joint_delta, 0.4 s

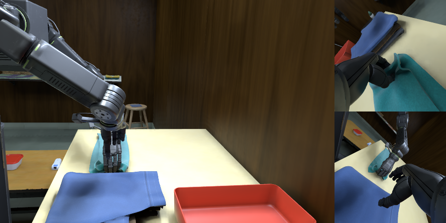R joints 88 79 -123 91 -35 54 74, 394 -363 155, 2 14 -99, 9 99 14, 64, tips 12 1 105, 18 78 105, 3 78 105, -11 78 102, -23 77 91. L joints 47 -5 -90 62 62 -45 -24, 383 -186 13, 0 10 -99, 0 99 10, 5, tips 14 -37 99, 17 -55 104, 3 -55 104, -11 -57 102, -23 -58 92. Torso joints 821. Base. Camera 420 -1160 454, 17 96 -23, 99 -16 4

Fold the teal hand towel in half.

R500499500499500500500501t500500500i500500500m500500500l499502499 L505500495502492485512523t498519506i500497501m500497501r500499500l500499500
